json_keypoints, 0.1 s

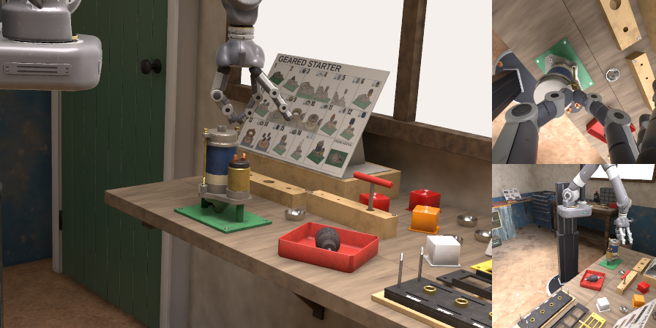R 477 278 1043, 1 0 -100, 100 -7 1, 0, tips 0 -13 176, 30 115 165, 0 7 178, -30 115 164. Base. Camera 200 -1597 1382, 15 96 -23, 99 -15 5
{"arm": {"points": [476.6, 277.2, 1163.4, 467.3, 278.2, 1043.4, 487.3, 276.8, 1043.5], "thumb": [0.0, -12.9, 175.6], "index": [30.3, 115.0, 164.5], "middle": [0.0, 6.8, 178.1], "ring": [-30.3, 115.2, 164.4]}, "base": [0.0, 0.0, 0.000]}

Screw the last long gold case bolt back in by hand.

{"arm": {"points": [468.3, 272.0, 1163.5, 454.2, 267.6, 1043.4, 483.5, 277.7, 1043.6], "thumb": [0.0, -18.8, 175.6], "index": [30.3, 124.5, 157.0], "middle": [0.0, 16.9, 178.0], "ring": [-30.3, 124.4, 157.2]}, "base": [0.0, 0.1, 0.000]}
